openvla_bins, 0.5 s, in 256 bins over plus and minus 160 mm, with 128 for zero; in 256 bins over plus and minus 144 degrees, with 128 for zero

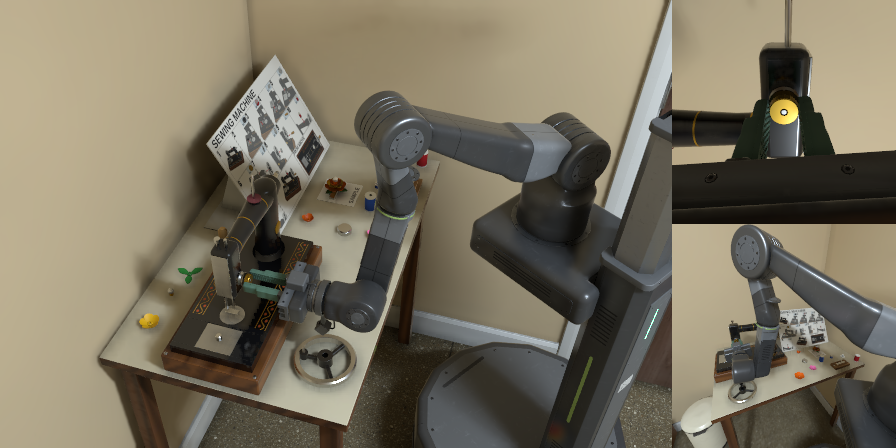R -162 112 1442, -95 -20 23, -30 71 -64, 24. Base. Camera 1231, 0 -74 -67

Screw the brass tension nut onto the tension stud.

128 128 128 128 128 128 90 128 128 128
